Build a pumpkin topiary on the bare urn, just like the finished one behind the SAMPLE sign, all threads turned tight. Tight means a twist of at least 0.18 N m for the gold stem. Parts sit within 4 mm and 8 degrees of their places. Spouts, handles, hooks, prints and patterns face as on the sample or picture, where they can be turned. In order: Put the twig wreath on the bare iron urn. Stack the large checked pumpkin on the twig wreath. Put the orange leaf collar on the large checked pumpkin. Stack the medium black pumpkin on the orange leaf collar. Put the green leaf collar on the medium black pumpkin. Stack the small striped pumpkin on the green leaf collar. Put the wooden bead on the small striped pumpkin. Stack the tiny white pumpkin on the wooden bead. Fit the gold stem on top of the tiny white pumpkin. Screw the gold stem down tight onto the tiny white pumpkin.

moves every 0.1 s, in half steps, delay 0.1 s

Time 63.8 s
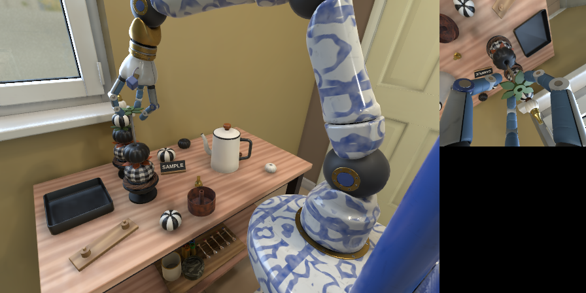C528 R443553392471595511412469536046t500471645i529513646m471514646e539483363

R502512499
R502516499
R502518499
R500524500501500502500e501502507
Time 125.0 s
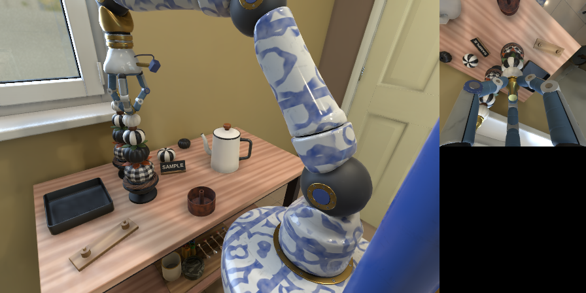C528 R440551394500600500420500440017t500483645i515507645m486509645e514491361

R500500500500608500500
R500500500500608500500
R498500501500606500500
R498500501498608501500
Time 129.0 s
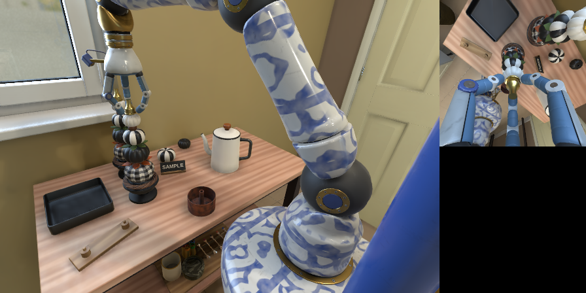C528 R440550393500600500549500587034t500475646i522513646m479512646e509490351

R501500502501392502500
R500500500501394502500
R500500500500392500500
R500500500500392500500
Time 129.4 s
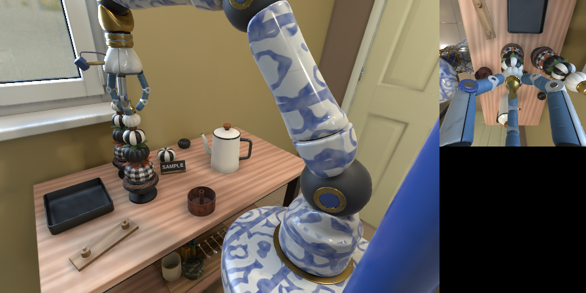C528 R440550394499600501473499596034t500475646i522513646m479512646e511490353

R501500502500394500500e510500520
R502498499500394500500
R500500500500392500500
R499500498500390500500
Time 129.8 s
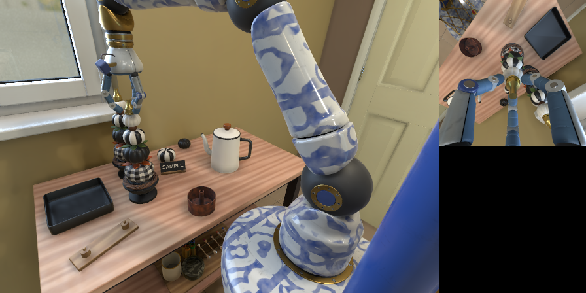C528 R440550394500600500413500549034t500475646i522513646m479512646e513490357

R500500500501392502500
R501500502501394502500
R501500502502394499500
R500500500502392499500
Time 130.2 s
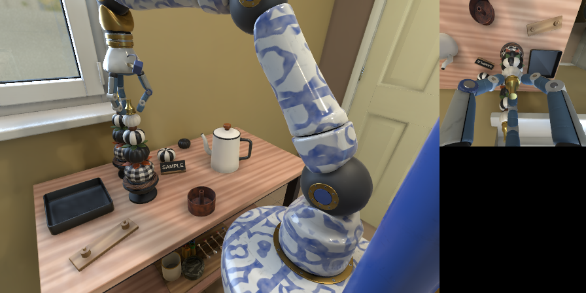C528 R440550393499600500404499471034t500475646i522513646m479512646e514490360

R500500500500392500500
R502498499500392500500
R500500500500392500500
R500500500501392502500
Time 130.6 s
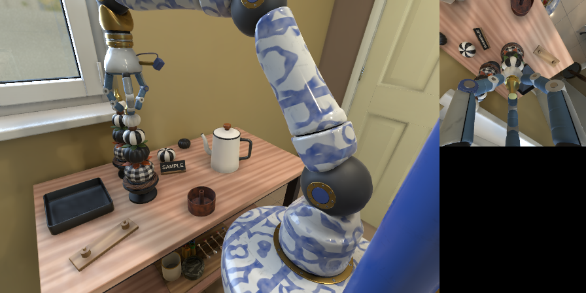C528 R440550393500600500454500411034t500475646i522513646m479512646e515492363

R500500500501392502500
R500498500500392500500
R500500500500394500500
R501500502500396500500t500502500i498499500m502499500
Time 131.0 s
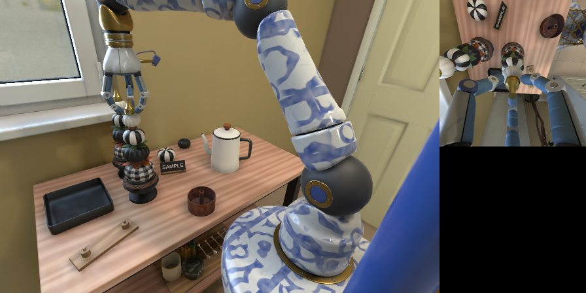C528 R440550393500600500531500405034t500475646i522513646m479512646e516493366

R502500499501406502500t500508500i493496500m507496500
R500500500501422502500t500507500i495497500m505497500
R500500500500456500500t500505498i494496497m506496497
R500500500500488500500t500510495i487492493m513493493
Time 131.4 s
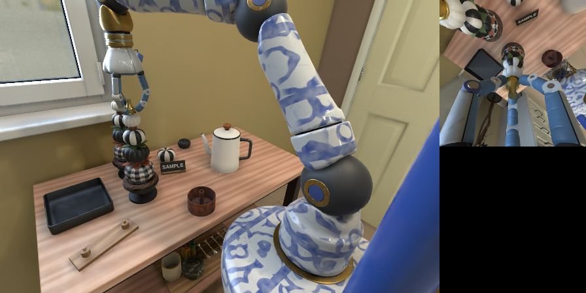C528 R440550394500600500584500446023t500480647i517510646m483510646e517494369

R500500500500504500500t500513493i483490490m518490490
R500500500500514500500t500509496i488493494m513493494
R500502500500538500500
R500502500500564500500
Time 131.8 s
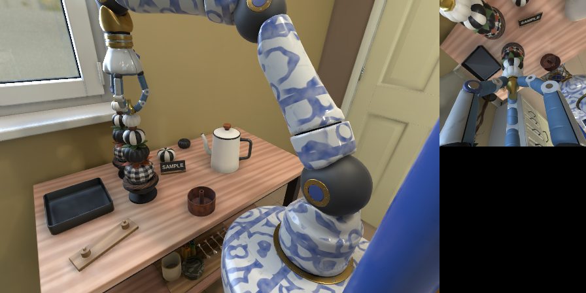C528 R440551393500600500585500448018t500483645i515508645m485508645e517494369

R500502500500584500500
R500502500500600500500t500511495i486492492m514492492
R500502500499608498500t500512495i484491491m516491491
R500502500499606498500t500514493i482490489m518490489
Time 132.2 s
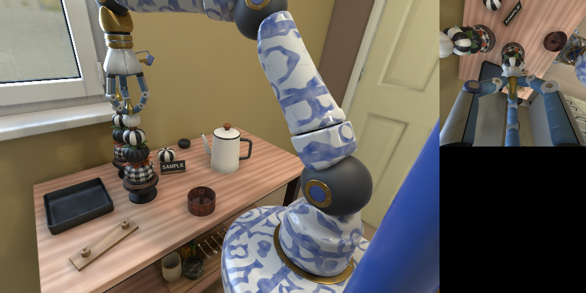C528 R440551393500600500542500409018t500482645i515508645m485508645e516493366

R500502500500606500500
R502502499500606500500
R502502499500606500500t500513494
R500502500497608500500
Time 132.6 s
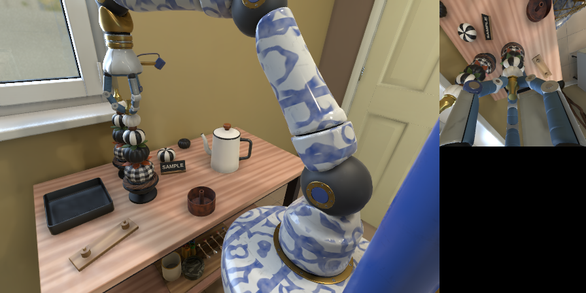C528 R440551394500600500466500406017t500483645i515508645m485508645e515492363

R500502500497608500500
R500502500499608498500
R502502499500606500500
R502502499500606500500
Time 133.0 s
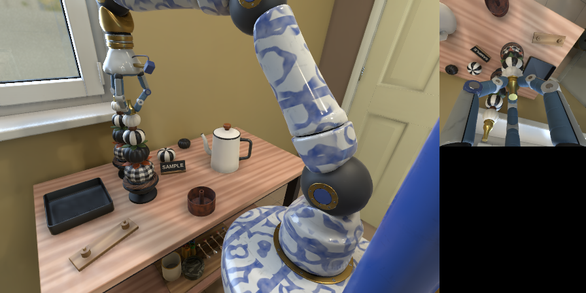C528 R440551394500600500409500458017t500483645i515508645m485508645e514491360

R502502499499606498500
R500502500499608498500
R500502500500608500500
R499500498498606501500
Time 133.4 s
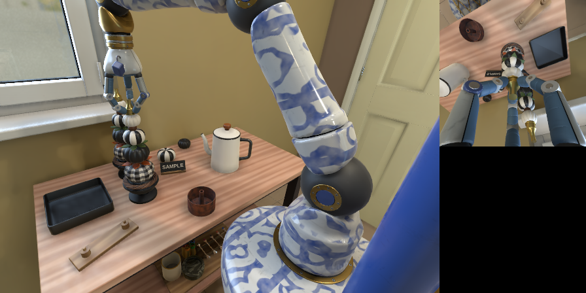C528 R440551394500600500406500535017t500483645i515508645m486508645e512490357

R499500498498606501500
R499502498500608500500
R499502498500606500500
R499500498500608500500
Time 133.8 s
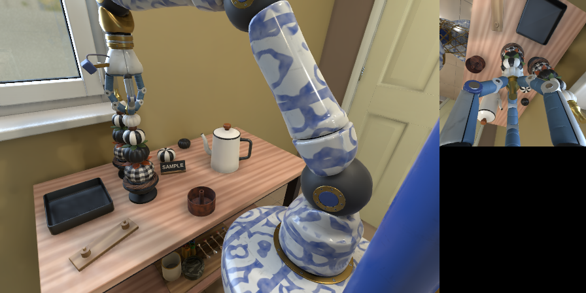C528 R440551394500600500458500591018t500483645i515508645m485508645e511490354

R499500498498606501500
R500502500498606501500
R500500500500606500500
R499500498499608498500
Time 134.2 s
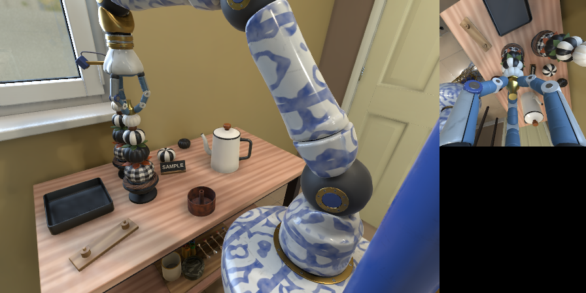C528 R440551394500600500535500594018t500483645i515508645m486508645e510490351

R499500498500608500500
R500500500500608500500t500510496i486493493m514493493
R500500500500608500500t500503499i495498498m505497498e496502495
R498502501500604500500t500499500i501500500m499500500
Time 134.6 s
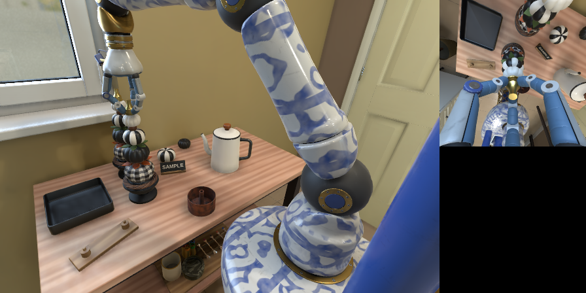C528 R440551393500600500591500541018t500483645i515508645m486508645e508490349

R498502501500592500500t500499500i501500500m499500500
R500502500500576500500t500498500i501501500m499501500
R500502500500546500500t500498500i501501500m498501500
R500500500t500497500i502502500m497501500
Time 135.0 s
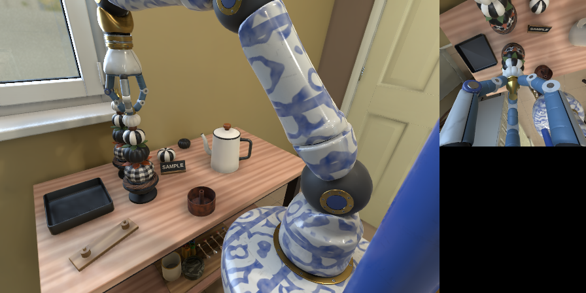C528 R440551393500600500597500475022t500481646i517509645m484509645e507490348

Rm498501500
Rt500499500
R500498500500494500500t500499500i502501500m498501500
R500498500500468500500t500498501i502502501m497502501
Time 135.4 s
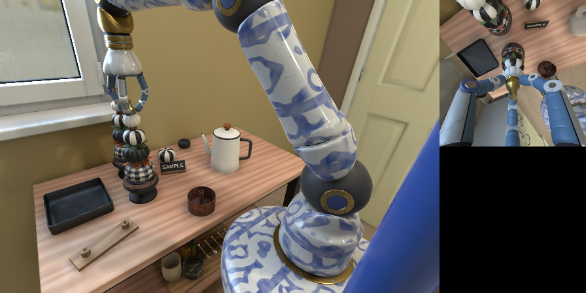C528 R440551393500600500595500467027t500478646i519511645m482510645e507490347

R501498502500440500500t500497501i502502501
R501496502500416500500i502501501
R500496500500400500500
R500498500501392502500
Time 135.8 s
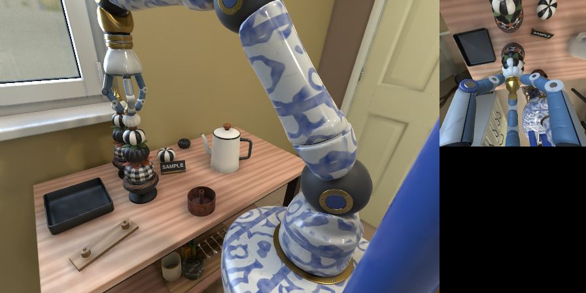C528 R440551394500600500600500506032t500475646i521512646m479512646e508490349

R502500499501392502500
R502498499500392500500
R500498500500392500500m499500500
R498500501500392500500
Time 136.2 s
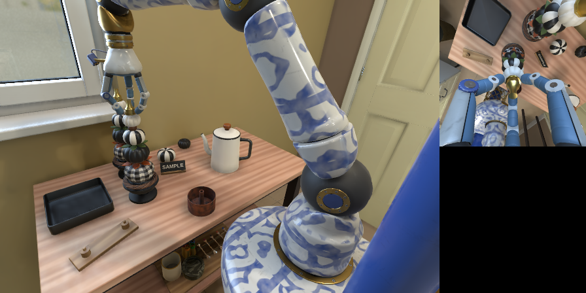C528 R440551393500600500565500576033t500475647i522512646m479512646e510490351

R500500500501392502500
R500500500501392502500
R501500502500392500500
R500500500502392499500
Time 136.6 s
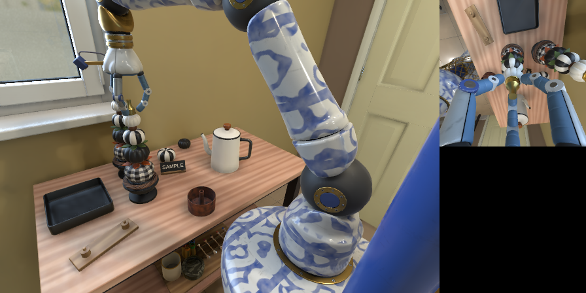C528 R440551394499600500492500600034t500475647i522512646m478512646e511490353

R500500500502392499500
R502498499500394500500
R500500500500392500500
R500500500500392500500
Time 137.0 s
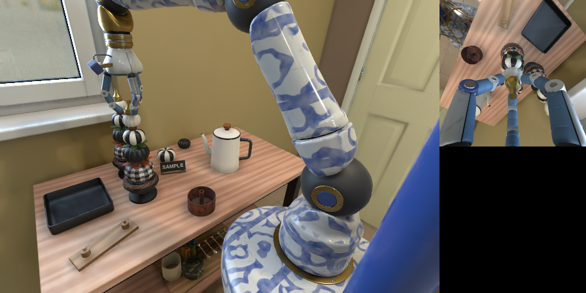C528 R440551393500600500423500564034t500475647i522512646m478512646e512490356

R500500500500392500500
R500500500500392500500
R501500502500392500500
R501500502500390500500
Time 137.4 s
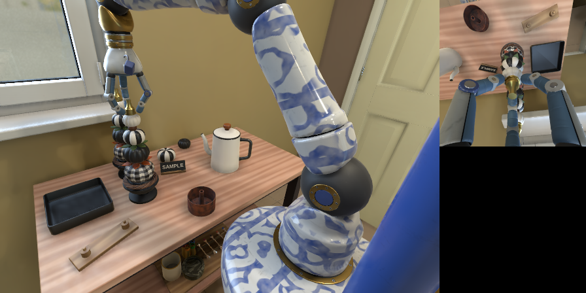C528 R440551393500600500400500490034t500475647i522512646m478512646e513491359

R500498500501390502500
R502498499501392502500
R502500499500394500500
R500500500502392499500
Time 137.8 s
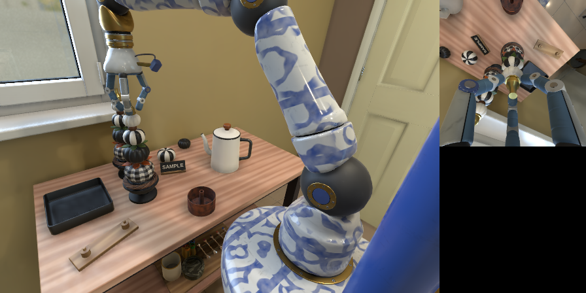C528 R440551393500600500438500422034t500475647i522512646m478512646e515491362

R500500500500392500500
R500500500500392500500
R500500500501392502500
R500500500501392502500
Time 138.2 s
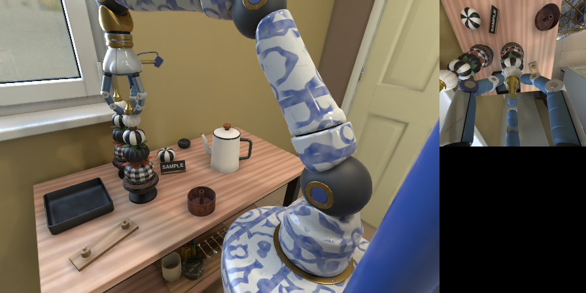C528 R440551394501600500513499401034t500475647i522512646m478512646e516493365

R502500499500394500500t500503500i498499500m502499500e507510523
R500500500500406500500t500508500i493496500m507496500
R500498500500422500500t500504500i497499500m503499500
R500498500500456500500t500505498i493496497m507496497
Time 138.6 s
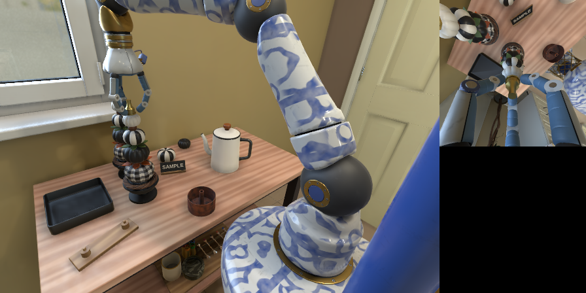C528 R440551393500600500577500437028t500478647i520511646m480511646e517494369

R500500500500488500500t500511495i486492493m514492493
R500502500500504500500t500515493i482489490m518490490
R500502500501512502500m516491492
R500504500500536500500t500510495i487492493m512493494
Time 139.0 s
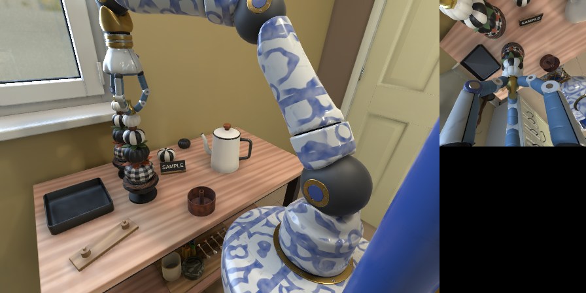C528 R440551393501600500587499451018t500483645i515509645m485508645e517495370

R500504500500564500500
R500504500500588500500t500511495i486492493m512492493
R500504500500600500500t500513494i484491491m514490492
R500504500499608498500t500514494i482490490m516489491
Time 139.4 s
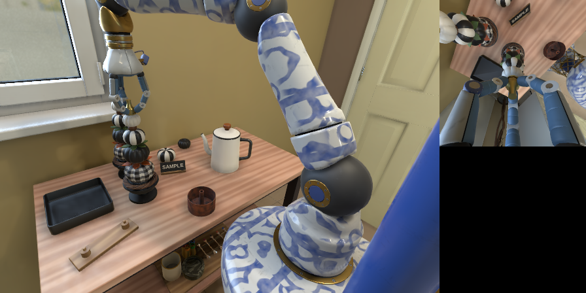C528 R440551393500600500560500420018t500483645i515508645m486509645e517493368

R501504502497608500500t500515493i481489489m517489490
R501504502498608501500
R500502500500608500500
R500502500499610498500
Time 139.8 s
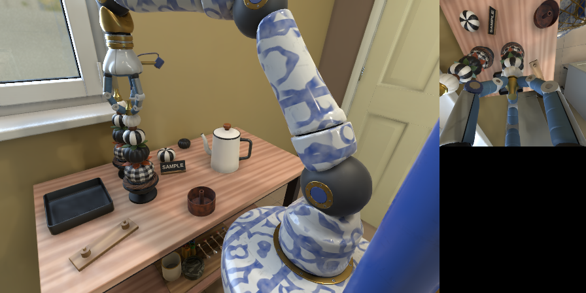C528 R440551393500600500487500401017t500483645i515509645m486509645e516492364

R500504500499608498500
R501504502499608498500
R501502502500608500500
R500502500500610500500
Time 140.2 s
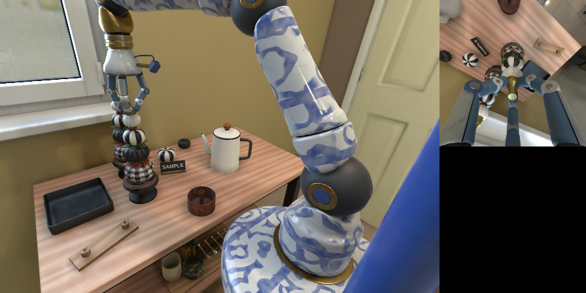C528 R440551393500600500421500439017t500483645i515509645m486509645e514491361

R502502499498608501500
R502502499497610500500m516488489
R502502499497608500500
R500502500500606500500
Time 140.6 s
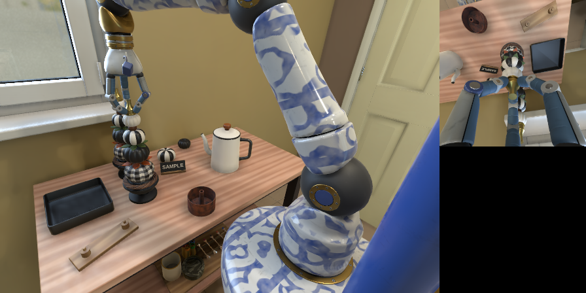C528 R440551394500600500401500515017t500483645i515509645m486509645e513490358

R502502499500608500500
R502502499499610498500
R500502500499608498500
R499502498500608500500
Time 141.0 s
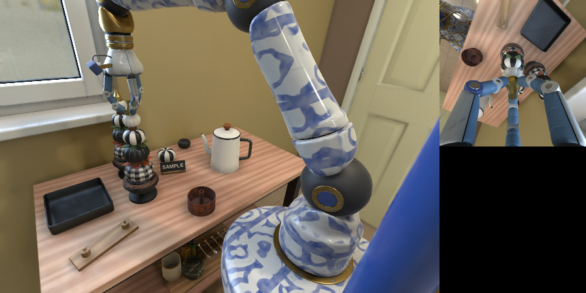C528 R440551394500600500441500581017t500483645i515509645m486509645e512490355

R500502497500610500500
R502502499500608500500
R500502500500608500500m516487490
R499502498500608500500
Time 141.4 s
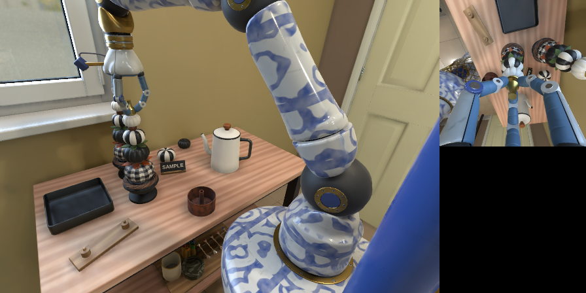C528 R440551394500600500515500599017t500483645i515509645m486509644e510490352

R499502498498608501500
R499502498498608501500
R499502498499608498500t500511495i486491493m512490493
R499502498499606498500t500504498i495497498m504497498
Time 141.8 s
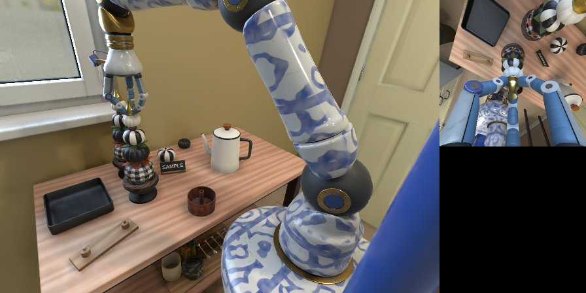C528 R440551394500600500581500558017t500483645i514509645m486508645e509490350

R499502498500606500500t500499500i501500500m499500500
R499502498500594500500t500499500i501501500m499501500
R500502500500578500500t500498500i501501500m498500500
R498502501500546500500t500498500i501501500m498501500
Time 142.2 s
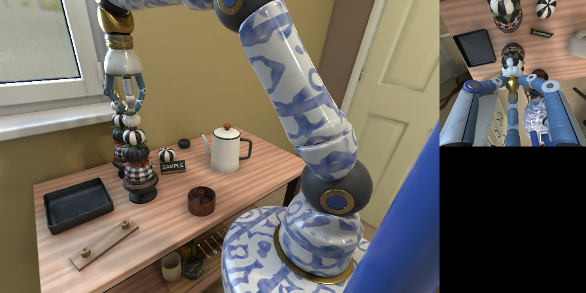C528 R440551393500600500599500487021t500481646i517509646m485510645e507490347

Rt500496500i502502500m497501500
Rt500497500m497501500
Ri502501500
R502500499500494500500t500498500i502501500m498501500
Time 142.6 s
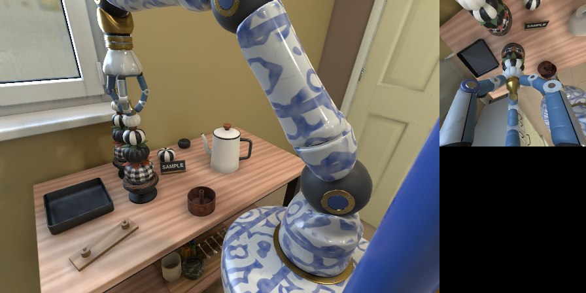C528 R440551394500600500595500467027t500478646i518511646m482511645e507491347

R502498499500468500500t500498501i502501501m498501501
R500496500500438500500i502501501m498501501
R501496502500414500500m498501501
R501498502500402500500t500499500
